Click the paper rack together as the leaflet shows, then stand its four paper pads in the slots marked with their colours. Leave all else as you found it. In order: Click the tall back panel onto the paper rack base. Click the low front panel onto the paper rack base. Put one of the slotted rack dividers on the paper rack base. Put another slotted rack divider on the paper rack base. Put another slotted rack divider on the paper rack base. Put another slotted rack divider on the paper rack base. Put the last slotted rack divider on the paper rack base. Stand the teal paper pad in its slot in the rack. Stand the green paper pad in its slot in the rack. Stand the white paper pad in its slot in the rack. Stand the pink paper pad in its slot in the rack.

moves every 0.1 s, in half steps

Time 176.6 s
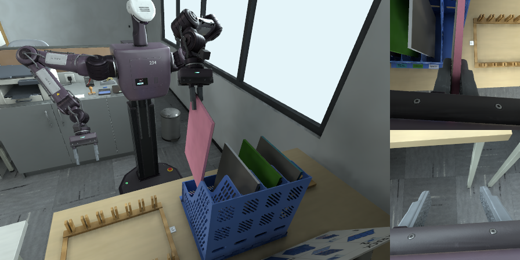C532 R385660429526577441409500459070e311562500 L507575401512586450404496471010e520522510

L522518403479494488500e462538437
L527518414478496490500e471536449
L523510438483496493500e476530461
L516504463489496496500e482522474
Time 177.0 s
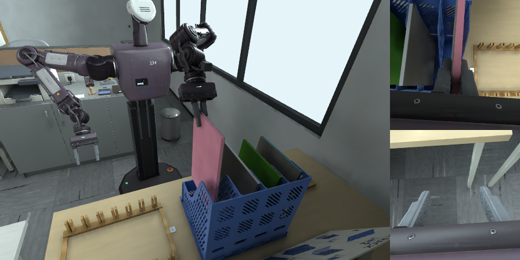C532 R385660429526577441409500459070e311562500 L511579384518579441405498468010e513529499

L508498486492498498500e493512484
Le499506493
hold
hold
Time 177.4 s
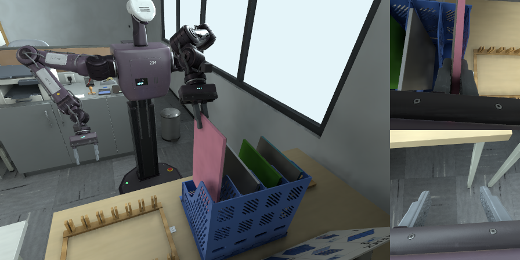C532 R385660429526577441409500459070e311562500 L512580382519577439405498468010e512530498

hold
hold
L502496505
hold
